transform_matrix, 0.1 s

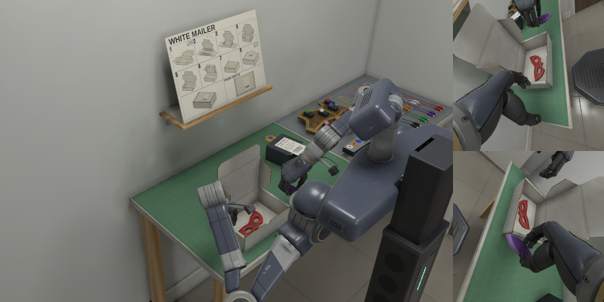R 335 -32 872, 19 -20 -96, 36 93 -13, 28, tips 14 22 124, 24 66 126, 6 63 125, -10 41 62, -22 39 57. L 330 287 890, -5 8 -100, -50 86 9, 74, tips 15 -2 124, 24 -91 125, 7 -91 125, -10 -41 66, -22 -39 60. Base. Camera -440 1017 1952, 59 -56 -58, -68 -73 1
right matrix: -0.916 0.355 0.187 0.335 0.318 0.926 -0.203 -0.032 -0.245 -0.126 -0.961 0.872; gripper: 0.028; thumb: 0.014 0.022 0.124; index: 0.024 0.066 0.126; middle: 0.006 0.063 0.125; ring: -0.010 0.041 0.062; little: -0.022 0.039 0.057
left matrix: -0.866 -0.497 -0.046 0.330 -0.500 0.863 0.076 0.287 0.002 0.089 -0.996 0.890; gripper: 0.074; thumb: 0.015 -0.002 0.124; index: 0.024 -0.091 0.125; middle: 0.007 -0.091 0.125; ring: -0.010 -0.041 0.066; little: -0.022 -0.039 0.060
base: 0.000 0.000 0.000

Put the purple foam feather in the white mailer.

right matrix: -0.891 0.424 0.164 0.328 0.381 0.893 -0.239 0.017 -0.248 -0.150 -0.957 0.869; gripper: 0.013; thumb: 0.015 0.025 0.124; index: 0.024 0.063 0.125; middle: 0.006 0.062 0.125; little: -0.021 0.039 0.057
left matrix: -0.866 -0.497 -0.047 0.330 -0.500 0.863 0.075 0.287 0.003 0.088 -0.996 0.889; thumb: 0.015 -0.003 0.124; ring: -0.010 -0.041 0.065; little: -0.021 -0.039 0.060
